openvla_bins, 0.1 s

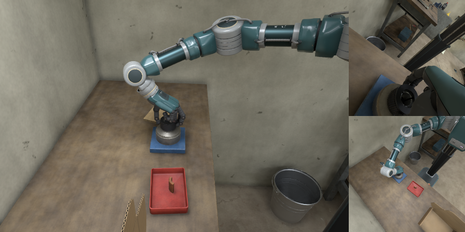R -22 21 881, 0 81 59, 100 5 -7, 55, tips 15 10 124, 24 81 126, 7 81 126, -10 40 66, -21 39 60. Base. Camera 1486, 1 -81 -59

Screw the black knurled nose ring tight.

128 128 128 128 129 128 97 129 136 125 128 124 127 128 124 127 128 128 128 128 128 128 128 128 128
